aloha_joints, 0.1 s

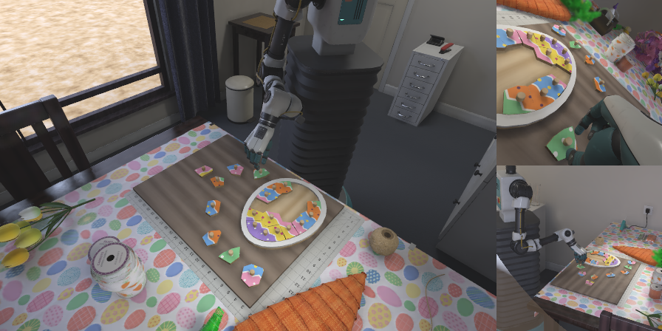R joints -14 12 116 -16 -75 48, 351 -342 63, 0 0 -100, 75 -66 0, 11, tips 15 28 125, 15 65 125, 6 44 74, -10 40 66, -22 39 60. Torso joints 395. Base. Camera 1073 -475 723, -73 9 -67, 12 99 0
[-0.242, 0.203, 2.016, -0.271, -1.306, 0.836, 0.12, 0.015, 0.028, 0.125, 0.015, 0.065, 0.125, 0.006, 0.044, 0.074, -0.010, 0.040, 0.066, -0.022, 0.039, 0.060, 0.395, 0.000, 0.000, 0.000]

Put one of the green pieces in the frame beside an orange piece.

[-0.235, 0.197, 2.011, -0.275, -1.307, 0.832, 0.12, 0.015, 0.028, 0.125, 0.015, 0.065, 0.125, 0.006, 0.044, 0.075, -0.010, 0.040, 0.066, -0.021, 0.039, 0.060, 0.395, 0.000, 0.000, 0.000]
